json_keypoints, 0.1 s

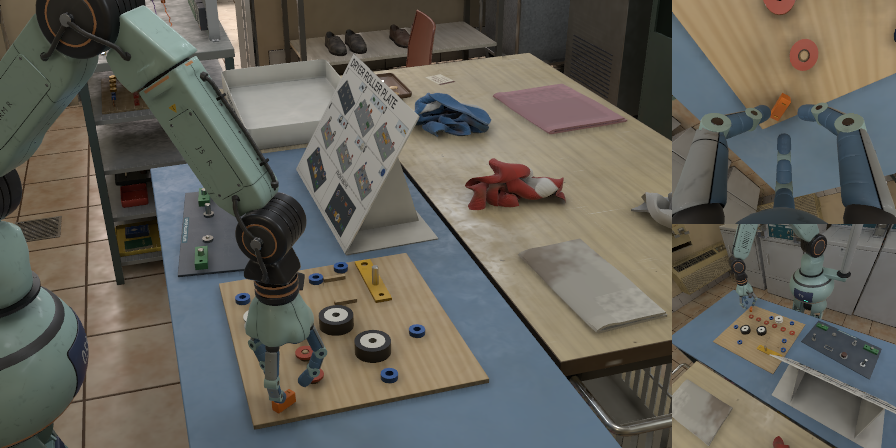R 399 -245 917, 0 1 -100, 54 -84 -1, 37, tips 0 -26 146, 23 13 146, -23 13 146. Base. Camera 260 -1212 1685, 20 86 -47, 97 -25 -4
{"arm": {"points": [399.5, -246.3, 1037.3, 384.2, -221.5, 917.5, 414.7, -269.4, 917.1], "thumb": [0.0, -26.0, 146.2], "index": [23.1, 13.3, 146.3], "middle": [-22.9, 13.4, 146.3]}, "base": [0.0, 0.0, 0.000]}

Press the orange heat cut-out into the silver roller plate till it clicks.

{"arm": {"points": [399.4, -246.0, 1032.1, 384.3, -221.9, 912.1, 414.8, -269.6, 912.1], "thumb": [0.0, -25.4, 146.2], "index": [22.7, 13.7, 146.2], "middle": [-22.9, 13.5, 146.2]}, "base": [-0.1, 0.0, 0.000]}
